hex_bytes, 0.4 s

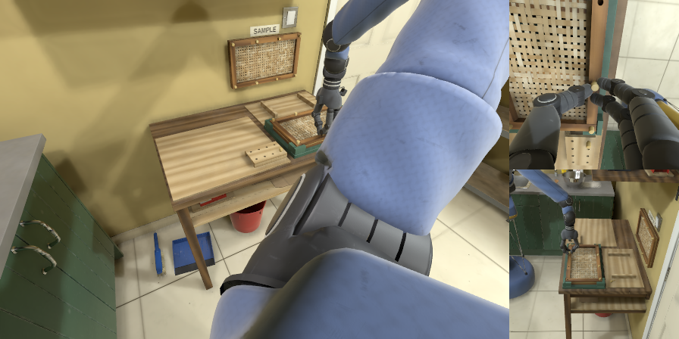R 276 501 799, 1 100 -2, 45 -2 -89, 0, tips 0 -14 176, 15 14 177, -15 4 176. Base. Head -63 42. Camera 584, 0 67 74, 100 0 0

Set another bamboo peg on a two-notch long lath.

8067FB81C800800800FFF800800800800800800800800800800800800800800
